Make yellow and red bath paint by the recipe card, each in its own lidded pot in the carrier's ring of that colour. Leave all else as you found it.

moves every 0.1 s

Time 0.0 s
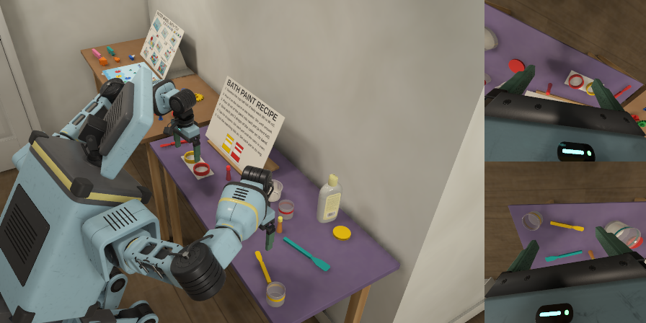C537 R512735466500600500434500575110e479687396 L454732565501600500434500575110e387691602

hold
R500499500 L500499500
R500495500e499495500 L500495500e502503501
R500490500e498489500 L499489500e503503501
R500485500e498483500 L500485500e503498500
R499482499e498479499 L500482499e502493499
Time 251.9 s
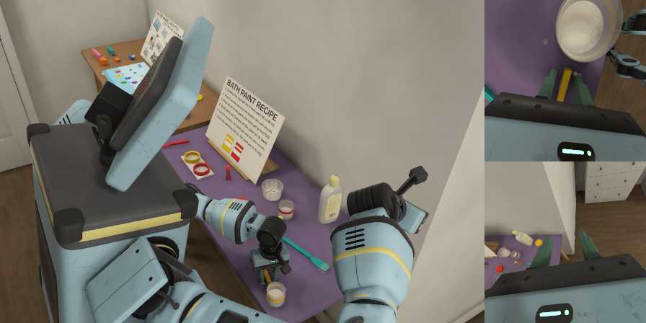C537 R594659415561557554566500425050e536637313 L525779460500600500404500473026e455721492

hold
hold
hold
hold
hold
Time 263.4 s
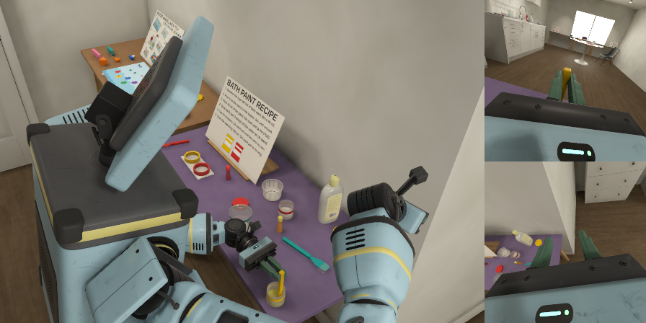C537 R594659415561557554566500425050e536637313 L533748438563500422422500437013e422738476

hold
L500500500
hold
L498500500
L492500503
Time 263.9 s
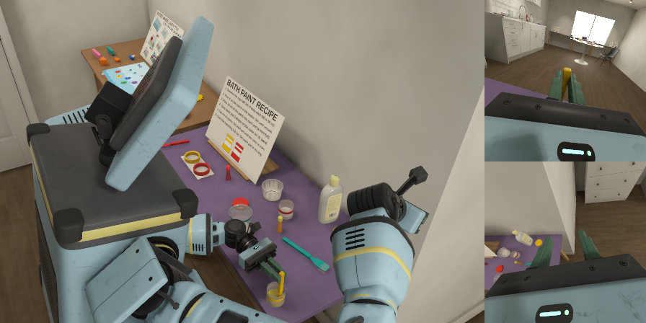C537 R594659415561557554566500425050e536637313 L532748438563500422422500437013e422738476

L486500508
L488500514
L494500516
L505500507
L514500496
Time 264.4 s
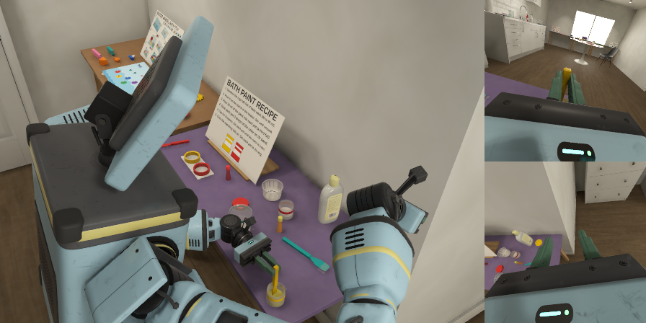C537 R594659415561557554566500425050e536637313 L530748443563500422422500437013e418739479

L513499487
L506500484
L494500492
L486500503
L488500514
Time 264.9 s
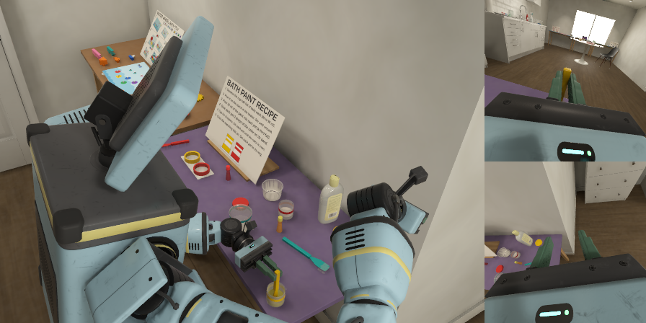C537 R594659415561557554566500425050e536637313 L529748440563500423423500437013e418739477

L494500516
L502500505
L508500493
L507500492
hold
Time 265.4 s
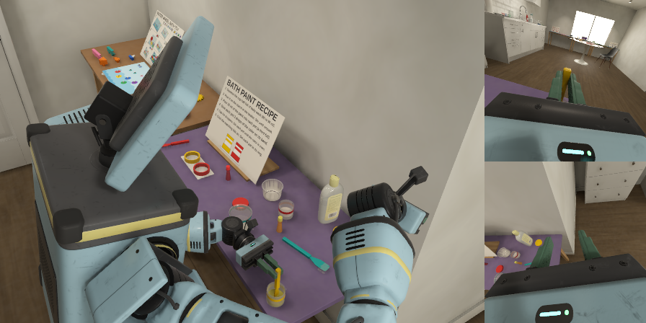C537 R594659415561557554566500425050e536637313 L531748441563500422422500437013e419738477

hold
hold
hold
hold
L500486500
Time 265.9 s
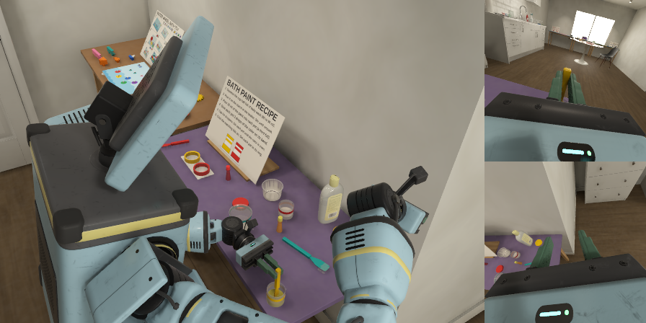C537 R594659415561557554566500425050e536637313 L531747441563500422422500437013e419738477

L500472500
L500465500
L500463500501500501500e500498514
L500467501505501503500e503496521
L499474502509502505500
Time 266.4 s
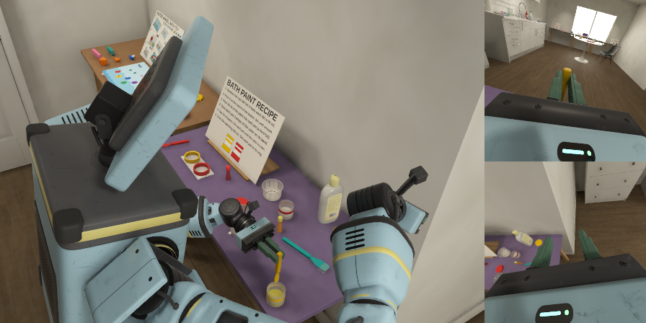C537 R594659415561557554566500425050e535637313 L531729442562506422422501437013e419737484

L499481505513503506500
L499488506515504507500
L498497507516504508500
L498504508516504509500
L498511510516504509500
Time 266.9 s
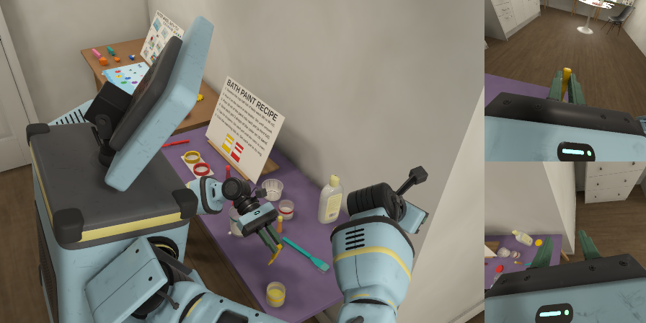C537 R594659415561557554566500425050e536637313 L530726445554537424417506444013e427732498

L498515511517504508500
L499517512517504508500
L498518512516504509500
L498518512516504509500
L498518512516504508500
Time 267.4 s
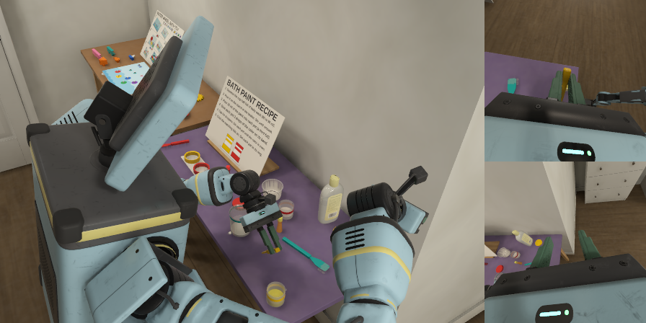C537 R594659415561557554566500425050e536637313 L529736452540567437412508453013e436725506

L497519511517504508500
L497520509517503508500
L498522507516503508500
L498524506516504509500
L497524505516504509500
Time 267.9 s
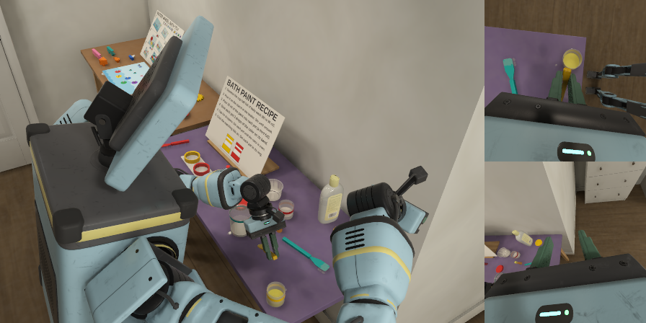C537 R594659415561557554566500425050e536637313 L527748456524588459408507462013e444720508

L498523505516504508500
L498524506516504508500
L497524506516504508500
L497523506517503508500
L498523505516503508500
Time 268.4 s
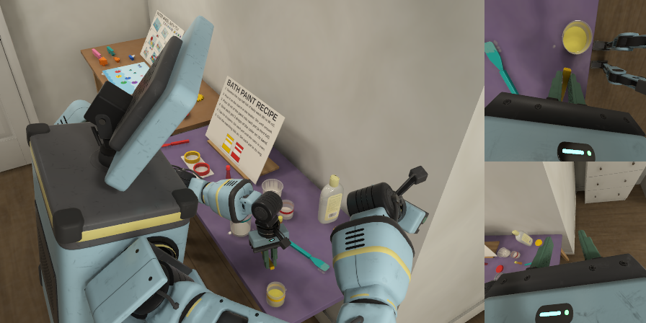C537 R594659415561557554566500425050e536637313 L526760459508598485405503469013e453717503

L499526504513503507500
L499529504510503505500e510498490
L499530502506502502500e504501492
L499528501e499504493
L499521500e498504495
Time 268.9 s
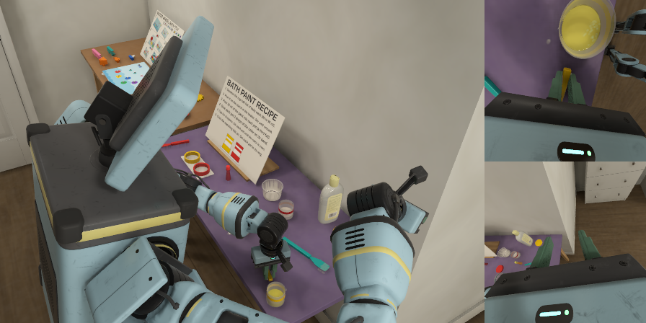C537 R594659415561557554566500425050e535637313 L525776460500600500404500473013e458716497

L499514500
L500507500
hold
hold
hold
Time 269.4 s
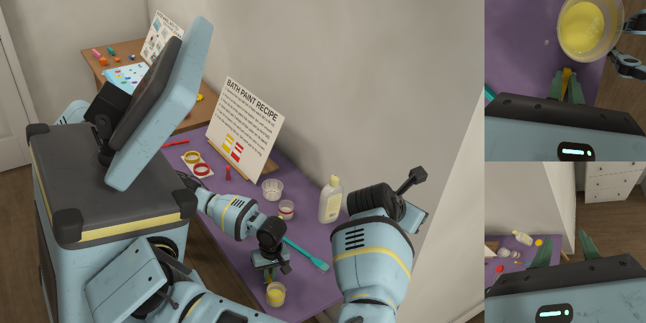C537 R594659415561557554566500425050e535637313 L525779460500600500404501473013e457717497

L500501500500499501518
hold
hold
hold
hold
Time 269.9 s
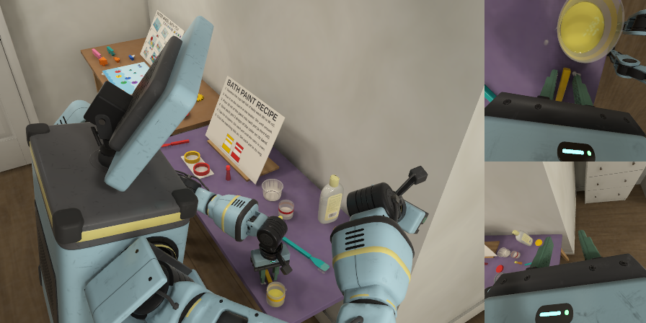C537 R594659415561557554566500425050e536637313 L525779460500600500404500473030e457717496

hold
L501489500500500500505
L501476500
L501467500
L500465500
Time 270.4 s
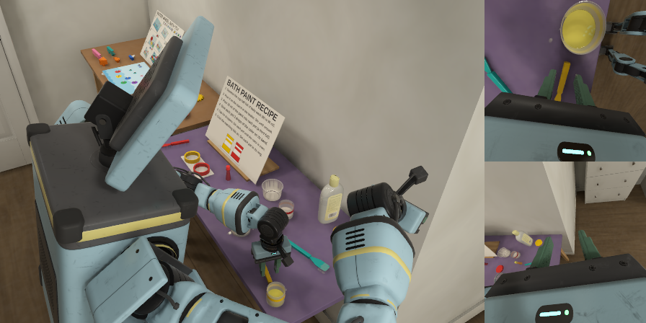C537 R594659415561557554566500425050e536637313 L525768460500600500404500473035e458716498

L500462500500500500500
L500461500e508489509
L500466500
L500474500
L500485500
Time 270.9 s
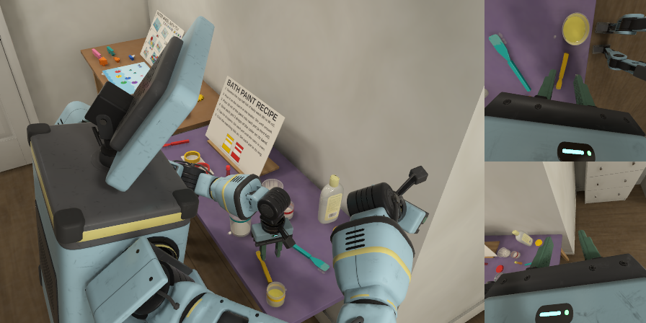C537 R594659415561557554566500425050e536637313 L525751460500600500404500473035e461711502

hold
hold
hold
B500501500
B502504500
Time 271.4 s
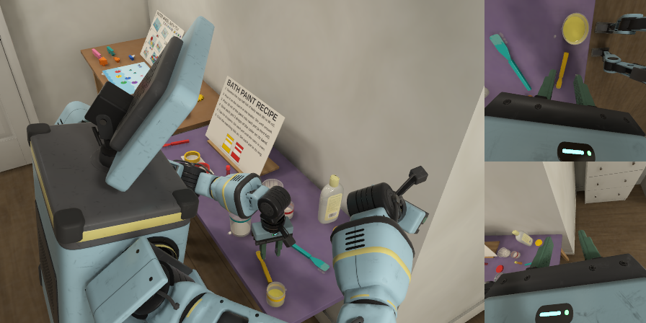C537 R594659415561557554566500425050e535637313 L525750461500600500404500473035e462711502

B503509500
B505515500
B507519500
B508523500
B509526500
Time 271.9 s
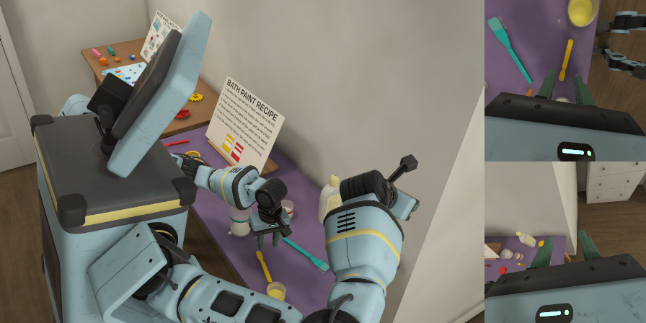C537 R592659425561557554566500425050e534637322 L524750471500600500404500473035e460710511

B510529500
B511532500
B512535500
B513536500
B513536500
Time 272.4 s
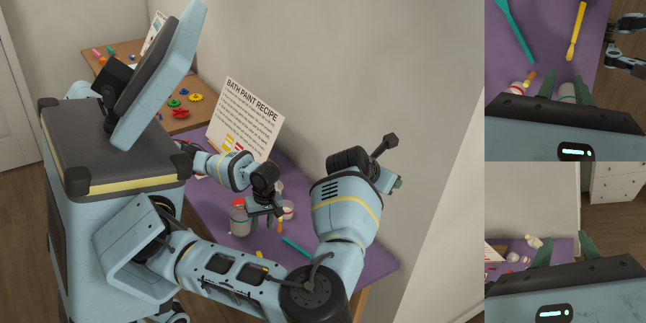C537 R589659445561557554566500425050e531637341 L520750491500600500404500473035e457711530

B513536500
B512536500
B512535500
B511533500
B510530500
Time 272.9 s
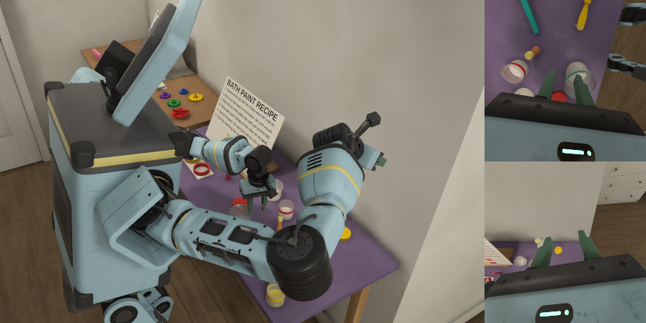C537 R585659465561557554566500425050e527637361 L516750511500600500404500473035e453711550

B510527500
B509523500
B507520500
B505516500
B504511500
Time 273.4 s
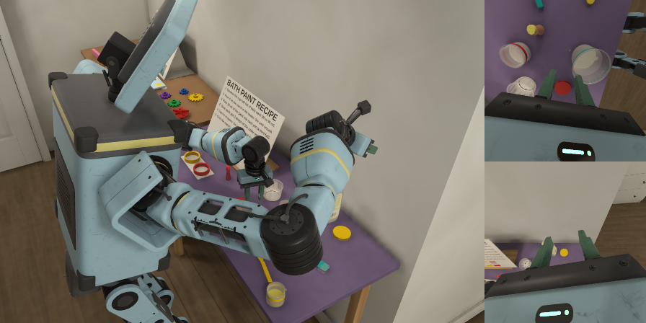C537 R583659477561557554566500425050e525637374 L514750522500600500404500473035e451711563

B502506500
hold
hold
hold
hold
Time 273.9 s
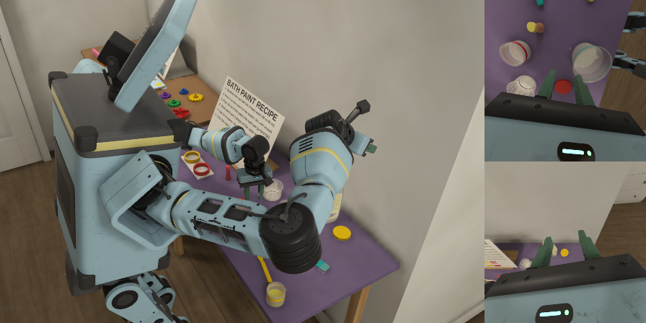C537 R583659477561557554566500425050e524637376 L514750523500600500404500473035e451711564

hold
L493501513500495500500
L485502527500490500500
L478503539500486500500
L475504544500484500500
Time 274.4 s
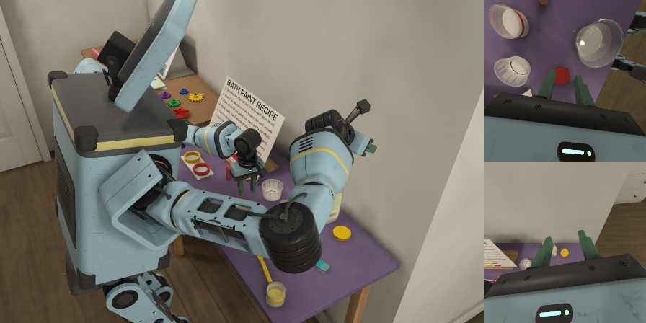C537 R583659477561557554566500425050e524637376 L507751536500600500410500457035e443713571

L473504547500483500500e465504530
L473503547500483500500
L474503547500483500500
L473504547500483501500
L473504547500483501500
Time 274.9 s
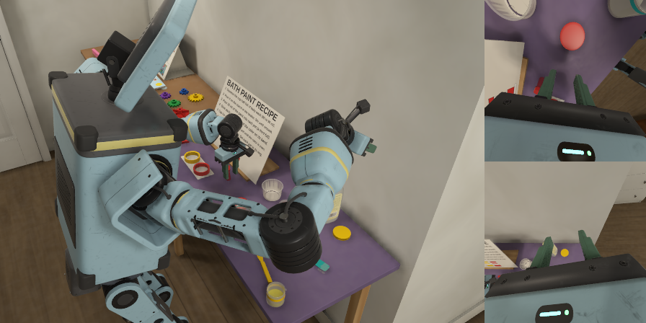C537 R583659477561557554566500425050e524637376 L494753559500600500426500433035e422715585

L474504547501483500500e464494521
L474504547501483500500e465491520
L474503548500483500500
L474503547500483500500
L473504547500483501500
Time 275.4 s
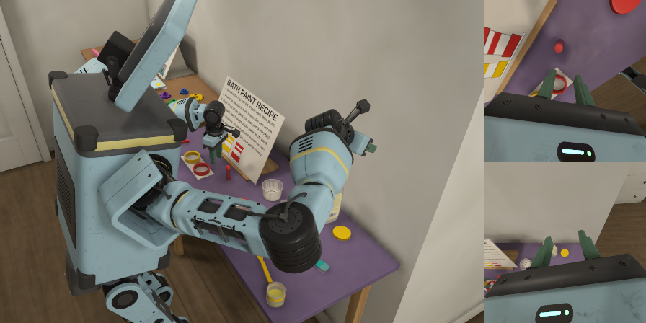C537 R583659477561557554566500425050e524637376 L477755588500600500455500411035e403711595

L473504546500483501500
L474504547500483500500e471486511
L474503547500483500500
L473503547501483500500
L473504547501483500500
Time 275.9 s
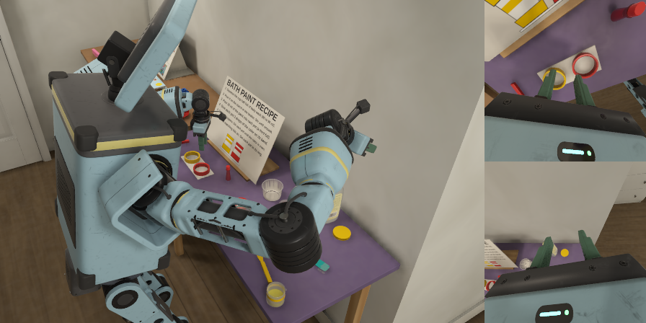C537 R583659477561557554566500425050e524637376 L462757614500600500486500401035e388704600

L474504547500483500500
L474503547500483500500
L474503547501483500500
L474503547501483500500e493489505
L475503545500483500500e496490505
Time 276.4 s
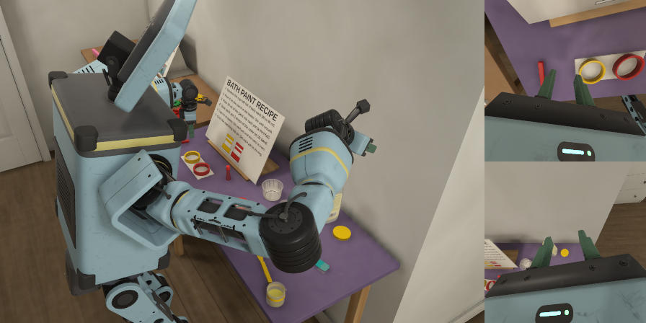C537 R583659477561557554566500425050e524637376 L448759640500600500519500402035e381698603

L479502538500486500500
L484503529501490500500
L492501516501495500500
L497500505
hold
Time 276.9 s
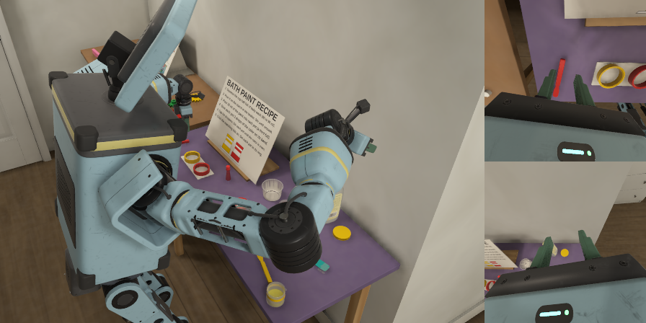C537 R583659477561557554566500425050e524637376 L442760651500600500531500405035e381697604

hold
hold
hold
hold
L496510503500499500500
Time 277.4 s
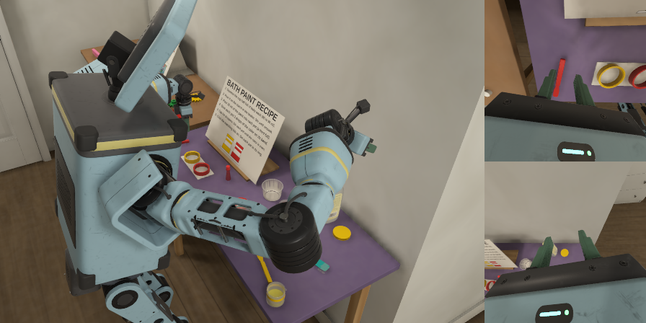C537 R583659477561557554566500425050e524637376 L442760651500600500531500405035e381697604

L493521505
L494529504
L498532502
L500528501
L500522500
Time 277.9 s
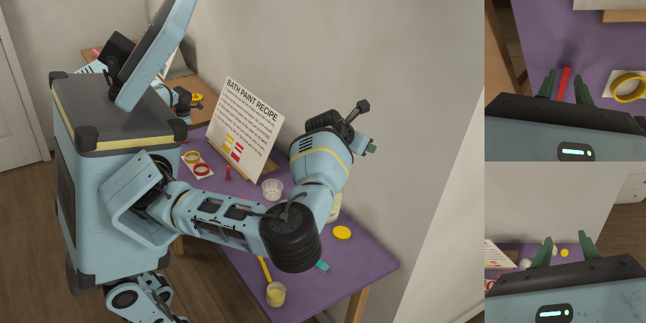C537 R583659477561557554566500425050e525637376 L440775652500600500532500405035e385702601

L500515500
L500510500
L500504500
hold
L500500500
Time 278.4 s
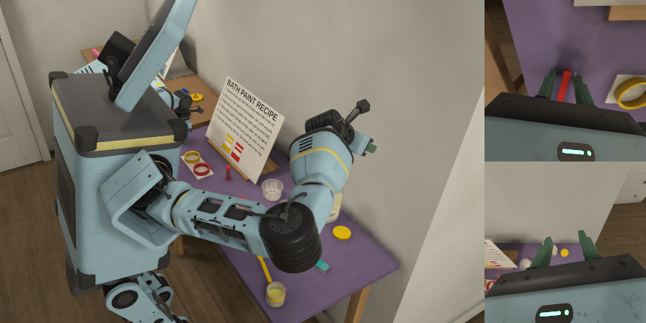C537 R583659477561557554566500425050e524637376 L440779652500600500532500405035e386704600

hold
L500500500500500500465
hold
hold
hold
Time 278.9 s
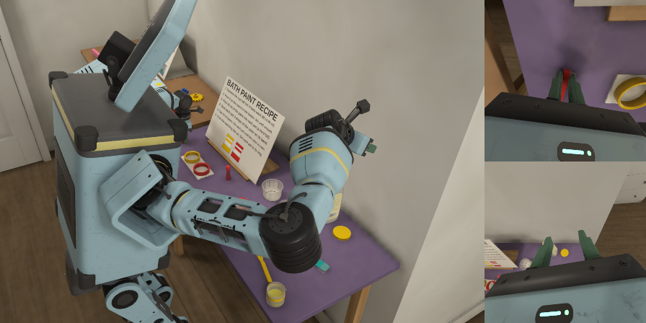C537 R583659477561557554566500425050e524637376 L440779652500600500532500405013e386704600

hold
hold
hold
hold
L500487500
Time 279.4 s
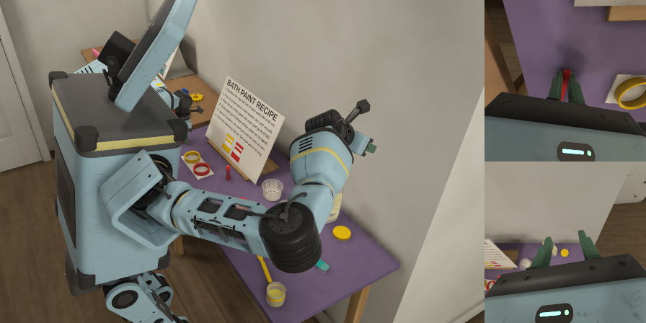C537 R583659477561557554566500425050e524637376 L440779652500600500532500405013e386704600

L501473499
L504467494500501499500
L509470485499503497500e484487505
L517477473499505494500
L525485462498507491500
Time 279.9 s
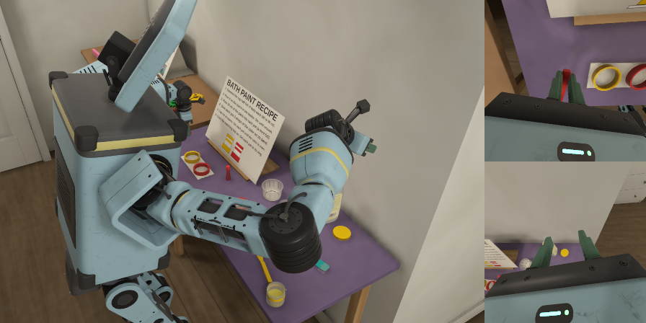C537 R583659477561557554566500425050e525638376 L444764646505600500528499404013e378698602

L529489457498508489500
L529489457498508489500
L530489456498508489500
L529489456498508490500
L529489456498508489500
